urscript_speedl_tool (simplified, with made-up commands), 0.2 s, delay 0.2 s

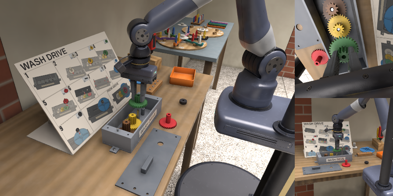R -15 383 648, 0 100 0, -92 0 40, 22. Base. Camera 493, 2 51 86, 100 -4 0

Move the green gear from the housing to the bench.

speedl(in_tool([-0.013, -0.033, -0.124, 0.00, 0.00, 0.00]), a=5)
rq_move(254)
set_base([0.000, 0.000, 0.00])
